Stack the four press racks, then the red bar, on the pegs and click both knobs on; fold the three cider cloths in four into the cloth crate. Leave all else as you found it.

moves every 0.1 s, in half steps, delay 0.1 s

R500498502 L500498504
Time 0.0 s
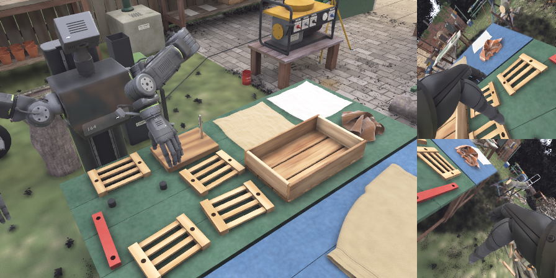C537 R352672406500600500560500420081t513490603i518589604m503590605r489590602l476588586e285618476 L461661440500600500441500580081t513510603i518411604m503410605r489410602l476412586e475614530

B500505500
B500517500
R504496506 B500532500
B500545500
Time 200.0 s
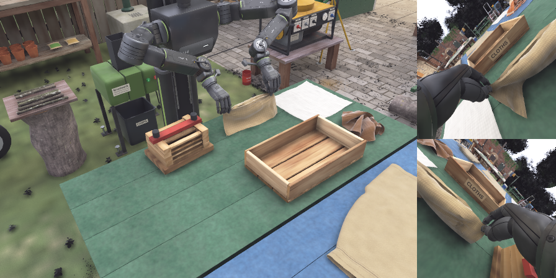C537 R510693547512598485563481424000t516544600i520554607m503542603r490541602l477543592e429619541 L560693580508598483457519589000t517455600i518446606m504463600r490459602l476457592e589626665

hold
R498498502
hold
hold
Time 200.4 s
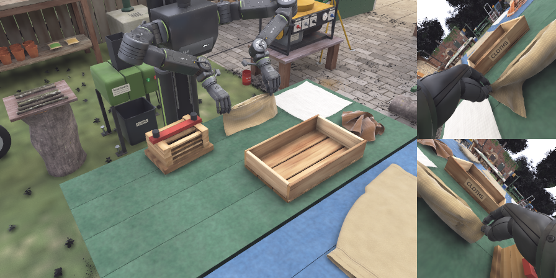C537 R509693547512598485563481424000t516544600i520554607m503542603r490541602l477543592e429618541 L560693580508598483457519588000t517455600i518446606m504463600r490459602l476457592e589625664

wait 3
R494492508504500502500 L494492508504500500500
R487486515506500504500 L487486515508500502500
R479478527512502509500 L479478525514500507500
R474474535515502513500 L474474533518498509500
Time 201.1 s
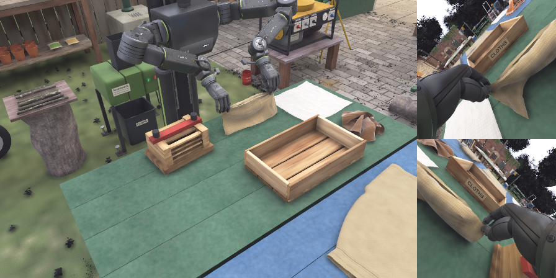C537 R508691549510599488563485424000t516544600i520554607m503542603r490541602l477543592e428617541 L559691582506599487457515589000t517455600i518446606m504463600r490459602l476457592e589623665

R472474539517502515500 L472474539520498509500
R470480539517502515500 L470478541522498509500
R468488541517502515500e492476508 L470486543522498509500
R468492543517502513500 L468492543520498509500
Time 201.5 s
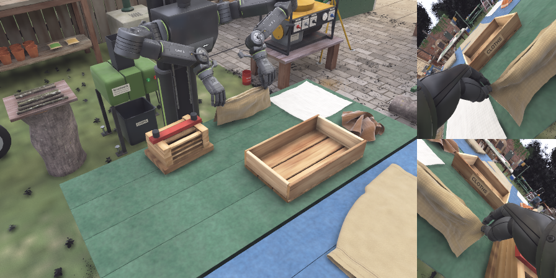C537 R502688556501600499562498422000t516544600i520554607m503542603r490541602l477543592e426613542 L554687589501600499455502589000t517455600i518446606m504463600r490459602l476457592e589619666

R466496544515502513500 L468498545518498509500e498484504
R466498546516500511500 L466498546516498509500
R464500546514500511500 L466500546516498509500
R466500544514500511500 L466500546518500509500
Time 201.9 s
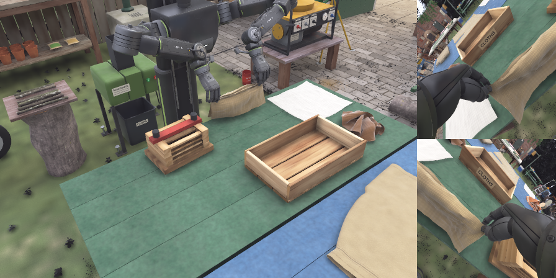C537 R496687564494600508562510422000t516544600i520554607m503542603r490541602l477543592e424611543 L548687597496600508454491589000t517455600i518446606m504463600r490459602l476457592e588617667

R466500542513502513500 L468500545518500509500
R470500541515502513500 L470500541518498509500
R472508539516502511500e502496502 L472508537516498509500
R478518533514500511500 L474518533514500507500
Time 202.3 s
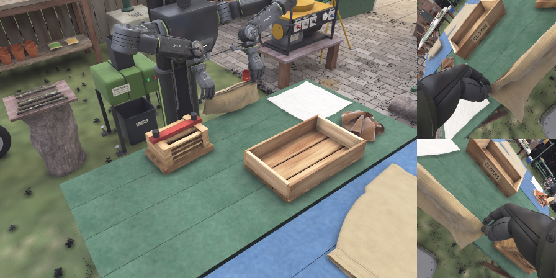C537 R491688571488598516560520422000t516544600i520554607m503542603r490541602l477543592e424610543 L543687604491598518455480587000t517454600i518446606m504463600r490459602l476457592e588616667

R481528525512500509500 L479528529512500507500
R485534521510500508500 L483534523510500504500e501510486
R487532517508500506500 L487530517508500504500
R489526514 L489524512506500502500
